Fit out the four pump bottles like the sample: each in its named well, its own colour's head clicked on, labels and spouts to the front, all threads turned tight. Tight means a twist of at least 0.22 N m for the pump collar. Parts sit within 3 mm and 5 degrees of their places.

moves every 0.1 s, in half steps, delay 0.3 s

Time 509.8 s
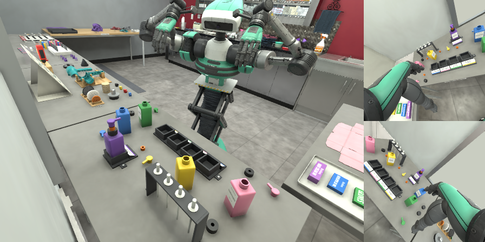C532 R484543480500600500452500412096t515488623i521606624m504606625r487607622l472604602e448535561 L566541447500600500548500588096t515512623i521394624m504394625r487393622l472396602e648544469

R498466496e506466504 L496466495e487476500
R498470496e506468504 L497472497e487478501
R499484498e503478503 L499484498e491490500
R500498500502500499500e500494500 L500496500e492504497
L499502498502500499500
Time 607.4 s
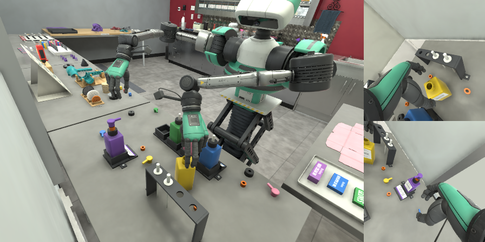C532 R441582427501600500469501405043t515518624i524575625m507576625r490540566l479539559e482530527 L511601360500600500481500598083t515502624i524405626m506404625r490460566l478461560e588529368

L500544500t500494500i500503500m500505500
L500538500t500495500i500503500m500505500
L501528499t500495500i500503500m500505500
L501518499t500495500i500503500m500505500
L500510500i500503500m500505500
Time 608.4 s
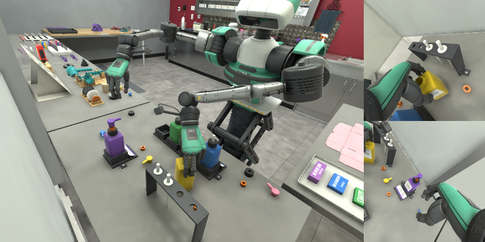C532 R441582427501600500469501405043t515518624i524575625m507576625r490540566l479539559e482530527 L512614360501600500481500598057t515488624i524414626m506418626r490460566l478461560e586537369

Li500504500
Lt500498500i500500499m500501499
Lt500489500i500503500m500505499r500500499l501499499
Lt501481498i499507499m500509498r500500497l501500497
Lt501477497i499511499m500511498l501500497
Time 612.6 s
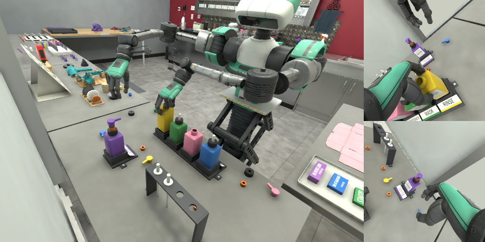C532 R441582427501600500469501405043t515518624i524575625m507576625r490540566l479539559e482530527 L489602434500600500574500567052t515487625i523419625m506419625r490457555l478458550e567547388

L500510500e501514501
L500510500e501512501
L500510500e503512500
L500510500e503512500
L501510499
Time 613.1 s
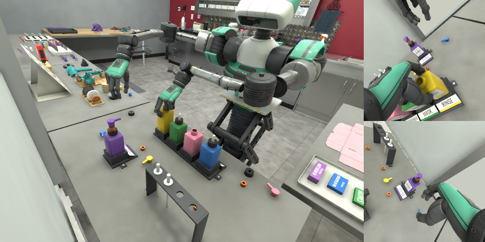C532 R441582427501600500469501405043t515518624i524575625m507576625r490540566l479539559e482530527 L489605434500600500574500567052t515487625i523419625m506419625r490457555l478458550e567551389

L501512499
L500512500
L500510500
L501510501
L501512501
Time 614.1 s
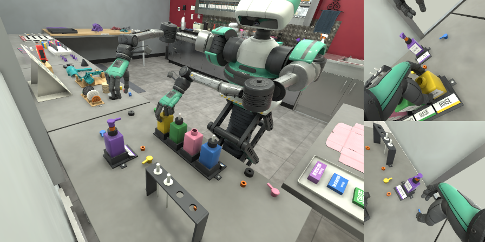C532 R441582427501600500469501405043t515518624i524575625m507576625r490540566l479539559e482530527 L489612434500600500574499567052t515487625i523419625m506419625r490457555l478458550e568556390

R500500500500498500500t500505500i500496500m500495500 Lt500494500i500503500m500503500
Rm500495500 Lt500501500i500499500m500499500
R501498499500500500500t500501500i500501500m500499500 Lt500501500i500499500
Rt501510498i500496499m499495498r500500499l500500499 L500494500t500501500i500498500m500498500
R503498497t500501500i500499500m500499500r500499500l500500501 L500484500t500502500i500498500m500498500
R511500483500502500500t501507499i500497500m500496499r500500499l501500500 L500460500t500506500i500495500m500494500r500501501l500501501
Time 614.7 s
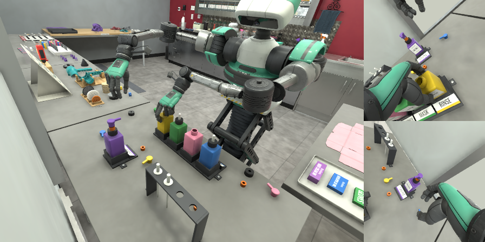C532 R441582427501600500470501405034t515522624i524572625m507571625r490540566l479539559e482530527 L489612434500600500574500567055t515489625i524418626m506418625r490457555l478458550e568557390

R523498461t501518495i499491499m500491498r500500497l500500498 L504438498500502500500m500495500r500501502l501503503
R541498434499504501500t500501500i500500501m500499500r500501500l501500500 L515430487500506500500m500497500r500502506l500501504
R554498411499506501500t499492502i500502501m500504502r500500501l500500501 L533434471500514500500t500501500r500501504l501501503
R561500398499506501500t499487503m500506502r500500502e495480427 L565442443501526499500r500501507l501500506e565474416
R563500395497506503500e499478417 L592448419501538499500e604474389
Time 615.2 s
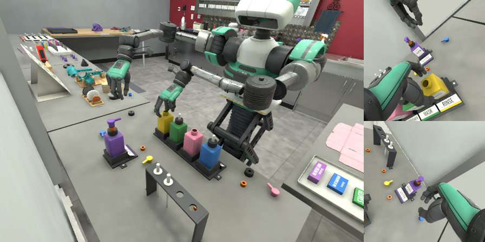C532 R444582423501600500469501405020t516532623i523568625m506566624r490540565l479539559e482529524 L489604434500600500575500567065t515494625i524413626m506413625r490458557l478460552e568554389

R563500395497508503500m500501500e505480414 L609456405500546500500e640480387
R563502395496508502500e510486408 L616464403500550500500r500500502e665486400
R563502395496506502500e516490405 L617472402501550499500l500500501e686488422
R562506396496506502500e523498403 L619482400501550499500
R561506395496506502500e531500397 L617490399501550499500
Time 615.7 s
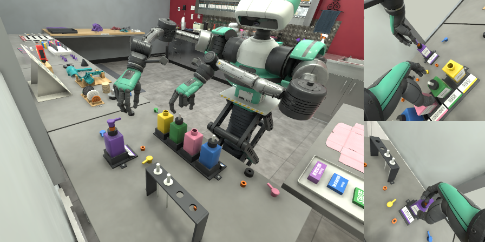C532 R461583394499600498463498407030t515524624i523570626m506570625r490540566l479539560e481525504 L510589415499600500591501540067t515495625i524412625m506412625r490459565l479461559e589548367

R562510396496506502500e538506401 L617500399500550497500
R561512398497508503500e548510400 L617514399501550499500
R559514399497508503500e558514401 L614528399501550499500
R555520406496506502500e561524406 L609550405501546499500
R547526418496504502500e560532422 L599572412500542500500
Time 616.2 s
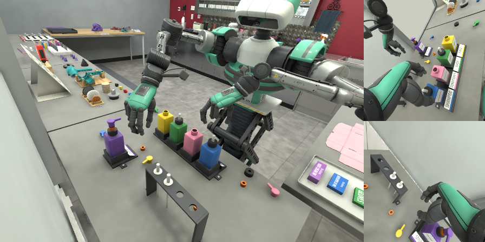C532 R477585366498600495458495409031t515524624i523570626m506570625r490540566l479539560e488524478 L541586389500600500600500496067t515495625i524412625m506412625r490459566l479461560e640545356

R529528443497504500500e548530443 L581602425501536501500
R516526468 L561624442500528500500
R502516489 L536634465499516499500
R499506499499500501500 L517630485499508499500
L506600497
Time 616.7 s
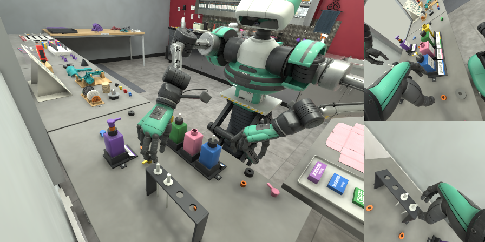C532 R490590345497600494454493412031t515524624i523570626m506570625r490540566l479539560e503531455 L567605366499600501591501459067t515495625i524412625m506412625r490459566l479461560e669542367

L500566500
L500530500
L500508500
hold
hold
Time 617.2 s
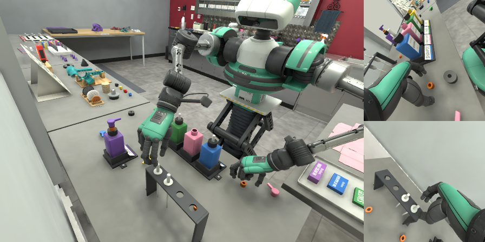C532 R490592344497600493454492412031t515524624i523570626m506570625r490540566l479539560e504532454 L570630363500600501589501454067t515495625i524412625m506412625r490459566l479461560e665549365

R501508499t500505500i500494500m500495500
R501518499 L500500500
R501526499t500505500i500494500m500495500
R501530499t500505500i500494500m500495500
R503526500t500504500i500494500m500495500
R500518500t500504500i500494500m500494500
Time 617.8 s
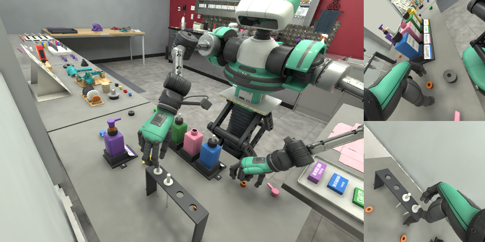C532 R490594344497600493454492412022t515528624i523564626m506565625r490540566l479539560e505533453 L570631363500600501589501454067t515495625i524412625m506412625r490459566l479461560e665549365

R500510500t500504500i500494500m500494500
R500506500t500505500i500494500m500494500
Rt500505500i500494500m500494500
Rt500505500m500494500
Rt500504498i499497498m500498498l500500499
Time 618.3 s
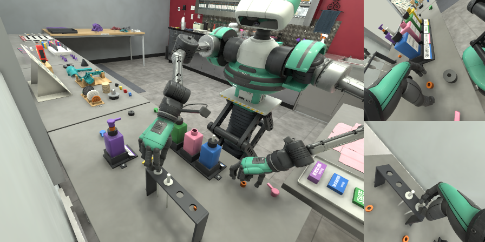C532 R490600344497600493454492412007t515535624i523556626m506557626r490540566l479539560e505536453 L570631363500600501589501454067t515495625i524412625m506412625r490459566l479461560e665549365

Rt501507497i499496498m500498497r500500497l500500497
Ri499497498
Rt501509498i499495499m500495499r500500497l501500497
R500494500r500500497l501501498 Lt500498500i500502500m500503500
R501470501 Lt500492500i500508500m500508500
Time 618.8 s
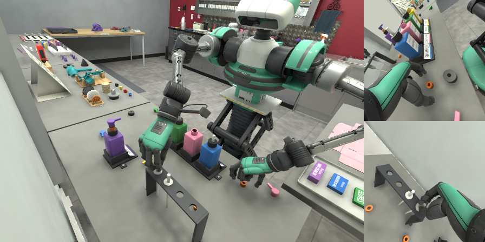C532 R490600344497600493454492412002t515537624i524552626m507555625r490540564l478539558e505537453 L570631363500600501589501454067t515495625i524412625m506412625r490459566l479461560e665549365

R500438503r500500497l500500498 Lt500489500i500512500m500512500
R499400501e500450506 Lt500490500i500505500m500505500
R501376501m499495497r500501498l500501498 Lt500497500i500505500m500505500
R503374503 Lt500497500m500502500
R502394510503498500500 L501500501t500497499i500504499m500503499r500500499l500500499
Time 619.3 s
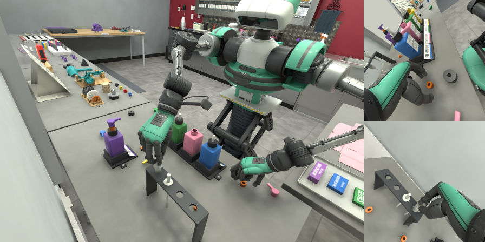C532 R490591344497600493453492412001t515537625i524552626m507554626r490540560l479540555e505534454 L570631363500600501589501454049t515486625i524422626m506422625r490459566l479461560e665549365

R498424542501488501500r500501499 Lt500499500i500501500m500501500r500501500l501500500
R498450581500476500500e432460587 Lt499500500
R496466618501468499500e417468623
R496476639501462499500e421484640
R497484646501458499500e432502645
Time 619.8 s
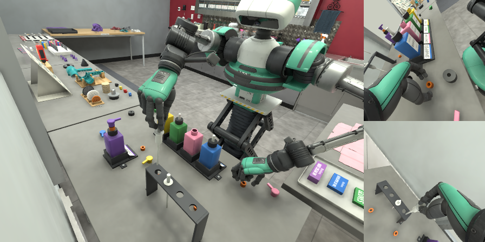C532 R490565349496600493459492409001t515537625i524552626m506554626r490541558l479541553e503521458 L570632363499600501589501454042t515482624i524425625m506425625r490460566l479461559e665549365

R499488647501458499500e448516643 Lr500499500
R500494646501458499500e463526641
R499498644501458499500e477536638
R497502646503458497500e491540632
R497506646503458497500e504544627
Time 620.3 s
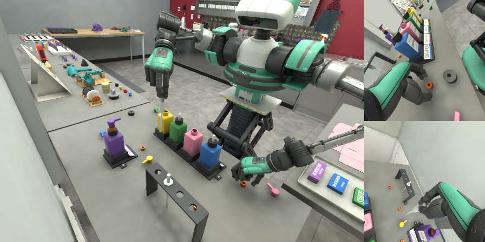C532 R489559385498600492492492401001t515537625i524552626m506554626r490542558l479541553e484518494 L570631363500600501589501454043t515482624i524425626m506425625r490460566l479461560e665549365

R498510642501460499500e516540617
R500516629501464499500e523538604
R499520595501472499500
R499522559501482499500
R499516527
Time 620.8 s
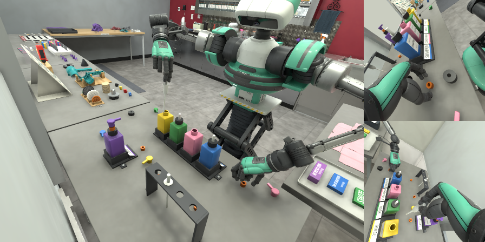C532 R489560419501600492525492403001t515537625i524552626m506554626r490542558l479541553e483528529 L570631363500600501589501454043t515482624i524425626m506425625r490460566l479461560e665549365

hold
R500502500501498499500
hold
R500500500501500499500
hold
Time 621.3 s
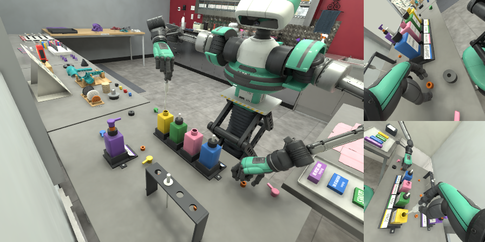C532 R488563434503600493538492408001t515537625i524552626m506554626r490542558l479541553e487532540 L570631363500600501589501454043t515482624i524425626m506425625r490460566l479461560e665549365

hold
R500504497501500499500
R498510496504500496500
R498510496506500497500
R497510497504500498500
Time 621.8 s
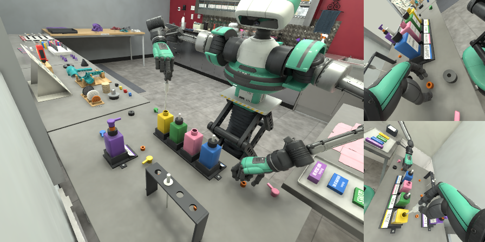C532 R488563434504600493539492408001t515537625i524552626m506554626r490542558l479541553e486532540 L570631363500600501589501454043t515482624i524425626m506425625r490460566l479461560e665549365

R499524499501500499500
R500542500
R500558500
R500570500
R500572500
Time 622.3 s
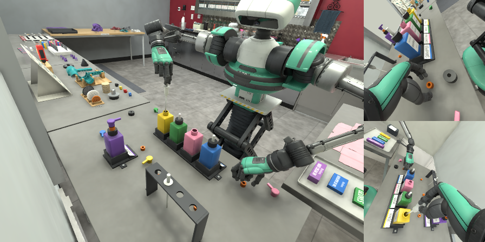C532 R488568433506600497538494408001t515537625i524552626m506554626r490542558l479541553e486533538 L570631363500600501589501454043t515482624i524425626m506425625r490460566l479461560e665549365

R500564500m500496498
R500552500
R500542500e500502503
R500536500
R500532500
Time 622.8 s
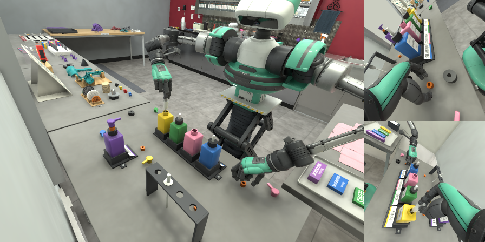C532 R488586433506600497539494408001t515537625i524552626m507554626r490542558l479541553e486537539 L570631363500600501589501454043t515482624i524425626m506425625r490460566l479461560e665549365

R500530500
R500526500
R500520500
R500514500
R500506500
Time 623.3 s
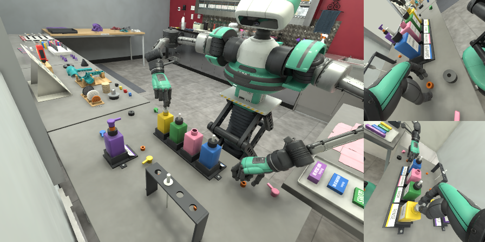C532 R488595433506600496539494408001t515537625i524552626m507554626r490542558l479541553e485539538 L570631363500600501589501454043t515482624i524425626m506425625r490460566l479461560e665549365

hold
hold
Rt501504499i500498499m500498499 L500506500t500495500i500506500m500505500
R500500500t500501500i500499500m500499500 L500512500
Rt500499500i500501500m500501500 L500516500t500495500i500506500m500505500
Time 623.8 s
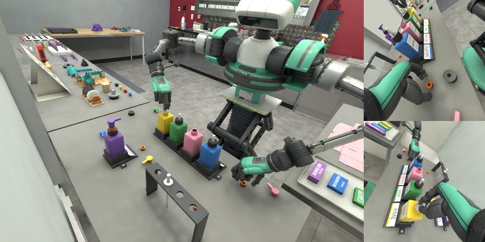C532 R488598433506600496539494408001t515537625i524552626m507554626r490542558l479541553e485540538 L570631363500600501589501454043t515482624i524425626m506425625r490460566l479461560e665549365

Rt500498500i499502500m500502500 L499518499t500495500i500506500m500505500
R500496500t500498500i500503500m500503500 L500516500t500496500i500506500m500505500
R500492500t500497500i500503500m500503500 L500512500t500496500i500506500m500505500
R500480500t500493499i499511499m500508499r500500502l500500502 L500506500t500495500i500506500m500505500
R501470501t500493499i499511499m500509499r500498503l500499502 L500504500t500495500i500506500m500505500
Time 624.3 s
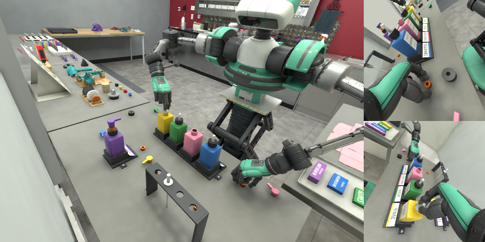C532 R488598433506600496539494408005t515535625i524554626m507556626r490542558l479541553e485540538 L570635363500600501589501454028t515476625i524433626m506432625r490460566l479461560e664550365

R501464501t500496500i500509500m500506500r500497504l501497503 Lt500495500i500506500m500505500
R501464501t500499500i501503500r500498503l501498503 Lt500495500i500506500m500505500
R500470500 Lt500499500i500501500m500505500
R500480500r500500502l500500502 Li499500499m500506500
R500490500 Lt501493498i499505498m500502499r500500499
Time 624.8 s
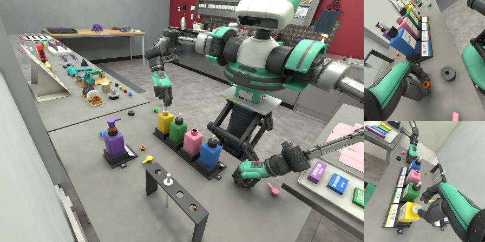C532 R488591433506600496539494408023t515528624i523566626m507565625r491539562l479539556e486539539 L570636363500600501589501454015t515471625i524441626m506440625r490460566l479461560e663551365

R500496500 Lt501488497i499508498m500502498r500500497l500500498
Rr500501501l500500501 Lt501484496i499509498m500503497l500500497
Lt501486497i498507498r500500497
R498502496t500497500i500503500m499503500r500501501 L499496501t502486496i498508497m499505497r500500497l501500497
R485514481501494501500t500492500i500508500m499509500r499501501l500501501 L499476501r500500497
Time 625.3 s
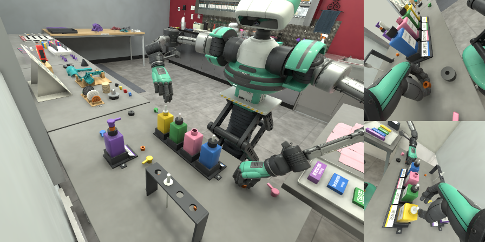C532 R488587433506600496539494408022t515528624i524565625m507565626r491539564l479538558e486538539 L570636363500600500589501454013t515470625i524443626m506442626r490460565l479461559e663551365

R468530461501486501500t500490500i500510500m500510500 L496446502500502500500t503487496r500500497l501499498
R447554436502476504500t500493500e470506409 L483414509500506500500r500500497l500500498
R434576418502472507500 L467392518501510499500
R431594413502470507500 L450386527501514499500m500504499r500499497l500500498
R434606418502472507500 L436390533500520500500e454492476
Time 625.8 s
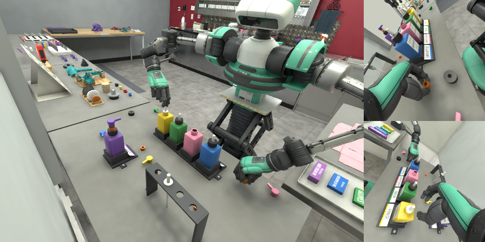C532 R484592427506600498545495411039t515520624i524574625m506574626r490540566l479539560e483538533 L569629363500600500588501453011t514469624i525443626m506442624r490460560l479460555e665549365

R446616435500476506500 L425398542500524500500e431496468
R462614453499482504500 L418406546501526499500t503487497i497509497r499499499l500499499e414498466
R478594474 L415420546501526499500
R490562490499496504500 L416434545500524500500
R496532499 L437466537500518500500r500498499l500499499
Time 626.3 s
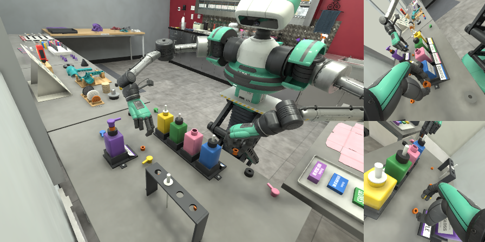C532 R468619408502600501566499425043t515518624i524576625m507576626r490540566l478539560e480548500 L553600372500600500579500439011t514469624i525443626m506442625r490459557l479460552e656546361

L460492525501512501500
L482502510501506501500
hold
L500500500
L501500501499500501500
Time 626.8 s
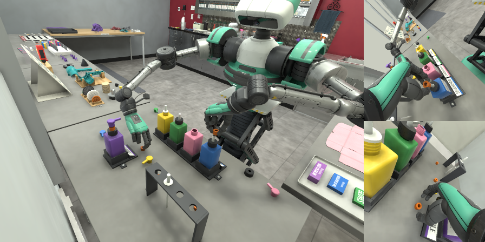C532 R466631405500600500568500427043t515518624i524576625m507576626r490540566l478539560e484556490 L537590381500600501568501426011t514469625i524442626m506442625r490457556l478458551e634547356

hold
L500500500
hold
hold
hold
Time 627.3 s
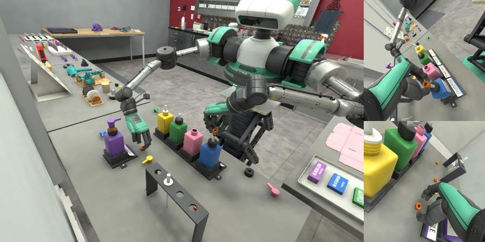C532 R466631405500600500568500427043t515518624i524576625m507576626r490540566l478539560e484556491 L537590381500600501567501426011t514469625i524442626m506442625r490457556l478458551e634547356

hold
L500502500504500498500
L499506501508500497500
L499510501510500498500
L501510501
L501510501501500499500
L501510501
L500512500
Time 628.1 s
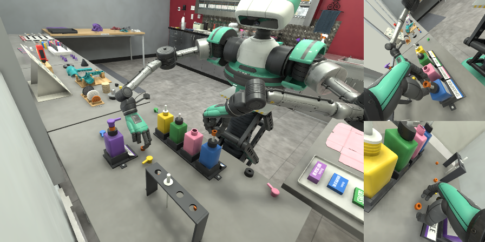C532 R466631405500600500568500427043t515518624i524576625m507576626r490540566l478539560e484556491 L536591381501600505567503426011t514469625i524442626m506442625r490457556l478458551e633549356

L500512500
L500512500
L500510500
L500510500
L500510500
